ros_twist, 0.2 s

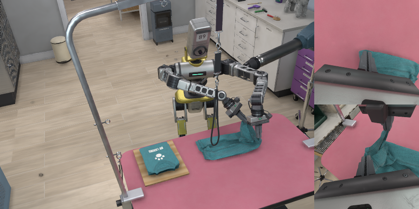R 508 226 1009, 46 64 -62, 80 -60 -3, 3. L 647 262 1003, 34 5 -94, 23 -97 3, 2. Base. Camera 1963 -279 2189, -82 -1 -57, 5 100 -8

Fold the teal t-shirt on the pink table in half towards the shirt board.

right_twist: {linear: {x: 0.014, y: -0.130, z: 0.064}, angular: {x: 0.12, y: 0.11, z: -0.25}}
right_gripper: {position: 0.000}
left_twist: {linear: {x: 0.016, y: -0.127, z: 0.062}, angular: {x: 0.05, y: -0.07, z: -0.04}}
left_gripper: {position: 0.000}
cmd_vel: {linear: {x: 0.000, y: 0.000}, angular: {z: 0.00}}
